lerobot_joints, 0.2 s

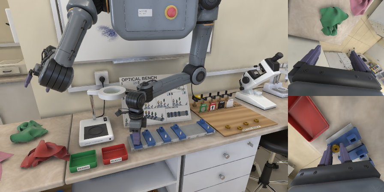R joints 4 3 -107 89 -33 -85 -115, -84 85 51, 0 0 -100, 97 -26 0, 26. L joints -41 17 33 129 14 -88 0, 190 591 256, 0 57 -82, -48 72 50, 94. Torso joints 578. Base. Camera -766 142 562, 91 -13 -39, -14 -99 -2
{"right_j1.pos": 3.9, "right_j2.pos": 2.9, "right_j3.pos": -106.8, "right_j4.pos": 89.4, "right_j5.pos": -33.3, "right_j6.pos": -84.6, "right_j7.pos": -115.0, "right_grip.pos": 28, "left_j1.pos": -41.2, "left_j2.pos": 16.8, "left_j3.pos": 33.2, "left_j4.pos": 129.0, "left_j5.pos": 13.7, "left_j6.pos": -88.1, "left_j7.pos": 0.2, "left_grip.pos": 100, "t1.pos": 577.5, "forward.pos": 0.0, "left.pos": 0.0, "turn_left.pos": 0.0}

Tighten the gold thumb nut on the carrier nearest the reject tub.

{"right_j1.pos": 3.2, "right_j2.pos": 4.5, "right_j3.pos": -107.8, "right_j4.pos": 90.7, "right_j5.pos": -20.8, "right_j6.pos": -85.1, "right_j7.pos": -99.0, "right_grip.pos": 0, "left_j1.pos": -41.2, "left_j2.pos": 16.9, "left_j3.pos": 33.1, "left_j4.pos": 128.9, "left_j5.pos": 13.7, "left_j6.pos": -88.1, "left_j7.pos": 0.2, "left_grip.pos": 100, "t1.pos": 577.5, "forward.pos": -0.1, "left.pos": 0.1, "turn_left.pos": 0.0}
